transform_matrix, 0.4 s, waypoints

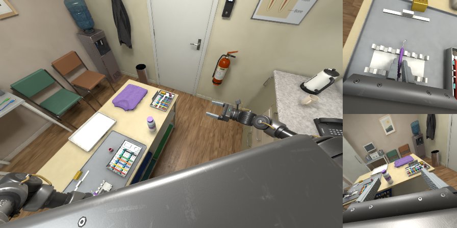R 478 -378 298, 69 71 -16, 70 -70 -15, 110. L 206 411 27, 37 46 -81, 77 -63 0, 12. Base. Camera 119 -19 881, 54 -15 -83, -26 -96 0
right matrix: 0.212 0.695 0.686 0.478 0.008 -0.704 0.710 -0.378 0.977 -0.145 -0.155 0.298; gripper: 0.110
left matrix: 0.514 0.773 0.371 0.206 0.625 -0.634 0.456 0.411 0.588 -0.002 -0.809 0.027; gripper: 0.012
base: 0.000 0.000 0.000

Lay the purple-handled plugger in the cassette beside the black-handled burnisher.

left matrix: 0.519 0.768 0.375 0.206 0.621 -0.640 0.453 0.411 0.588 -0.003 -0.809 0.027; gripper: 0.000
